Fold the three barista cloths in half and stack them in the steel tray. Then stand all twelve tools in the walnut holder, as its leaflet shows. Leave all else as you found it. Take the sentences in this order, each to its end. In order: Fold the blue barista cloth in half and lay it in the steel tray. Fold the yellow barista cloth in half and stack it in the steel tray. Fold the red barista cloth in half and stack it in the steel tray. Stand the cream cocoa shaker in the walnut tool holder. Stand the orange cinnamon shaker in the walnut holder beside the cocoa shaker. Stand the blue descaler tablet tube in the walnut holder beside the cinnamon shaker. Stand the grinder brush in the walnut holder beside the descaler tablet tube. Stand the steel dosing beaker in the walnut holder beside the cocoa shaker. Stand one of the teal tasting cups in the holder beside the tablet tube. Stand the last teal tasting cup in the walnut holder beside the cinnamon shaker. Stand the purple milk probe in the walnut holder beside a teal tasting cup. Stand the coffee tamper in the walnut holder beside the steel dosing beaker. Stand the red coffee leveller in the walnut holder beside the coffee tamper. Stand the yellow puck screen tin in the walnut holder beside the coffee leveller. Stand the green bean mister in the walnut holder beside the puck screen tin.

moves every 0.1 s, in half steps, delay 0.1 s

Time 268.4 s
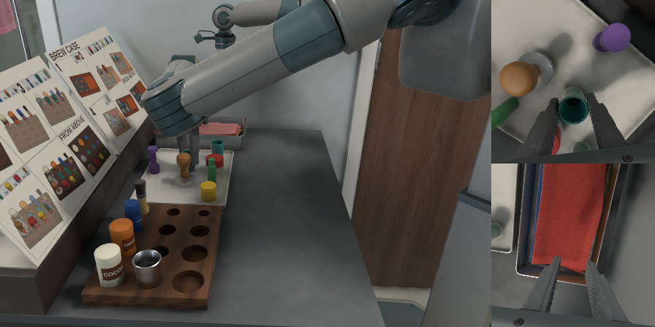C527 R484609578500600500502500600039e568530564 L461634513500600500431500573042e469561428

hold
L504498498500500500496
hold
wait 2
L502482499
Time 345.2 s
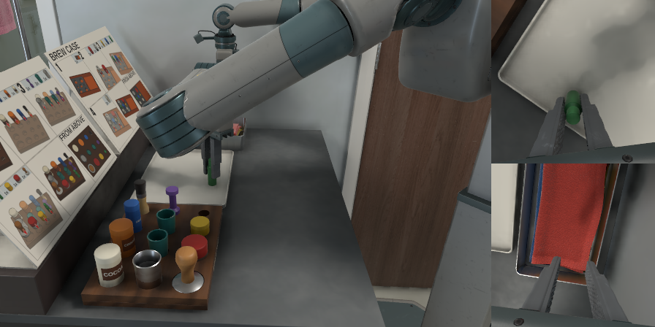C527 R484610578500600500502500600039e568530564 L479633493500600500431500572023e472561408

L502422487
L502430458
L499448423
L498474394500500500500
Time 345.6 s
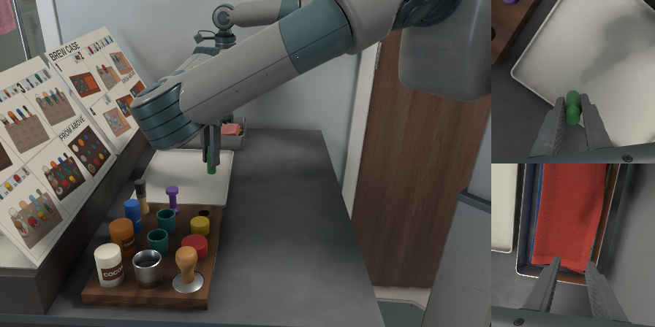C527 R484610578500600500502500600039e568530564 L478622489500600500431500572023e470555403

L499486382
L499494377
L500496379
L500498384
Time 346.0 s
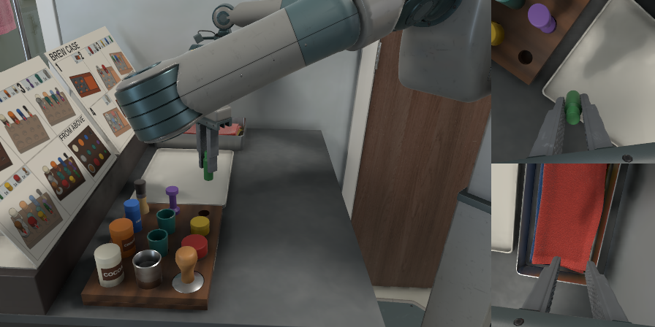C527 R484609577500600500502500600039e568530564 L478620470500600500431500572023e471541383

L499498391
L501502406
L500508422
L501518449
